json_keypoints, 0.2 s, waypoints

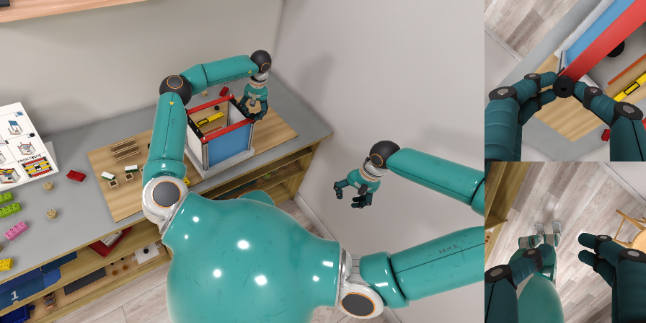R 298 -242 265, 3 1 -100, -6 -100 -1, 31, tips 0 -25 145, 12 23 147, -12 23 147. L 549 159 262, 0 0 -100, -8 100 0, 19, tips 0 18 145, 12 -18 147, -12 -18 146. Base. Camera -240 -3 1001, 59 13 -79, 32 -94 8
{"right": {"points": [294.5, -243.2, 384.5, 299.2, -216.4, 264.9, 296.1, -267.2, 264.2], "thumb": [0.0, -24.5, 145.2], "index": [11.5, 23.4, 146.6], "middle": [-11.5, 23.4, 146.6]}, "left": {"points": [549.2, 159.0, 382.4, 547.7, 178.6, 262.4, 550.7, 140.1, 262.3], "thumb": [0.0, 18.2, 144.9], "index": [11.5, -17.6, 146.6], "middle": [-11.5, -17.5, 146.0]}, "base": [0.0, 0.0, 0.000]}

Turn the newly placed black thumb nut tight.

{"right": {"points": [296.2, -242.8, 384.6, 299.1, -217.0, 264.8, 296.2, -266.6, 264.4], "thumb": [0.0, -23.8, 145.2], "index": [11.5, 22.8, 146.3], "middle": [-11.5, 22.9, 145.9]}, "left": {"points": [550.7, 159.1, 382.2, 555.0, 168.9, 262.2, 546.6, 149.8, 262.2], "thumb": [0.0, 1.7, 137.4], "index": [11.5, -3.1, 140.8], "middle": [-11.5, -4.9, 141.1]}, "base": [0.7, 0.3, 0.000]}
